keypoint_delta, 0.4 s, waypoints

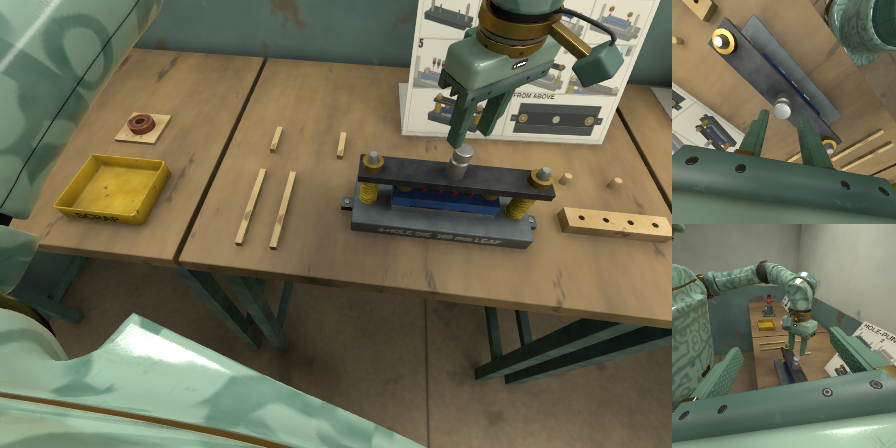R 382 100 177, -91 9 40, 35 -30 89, 110. L 177 284 332, 5 100 5, -90 7 -42, 38. Base. Camera 1330, 0 84 55, 100 0 0

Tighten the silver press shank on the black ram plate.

R499500500501500500501499500 L443454455514514524579461552 B500500500
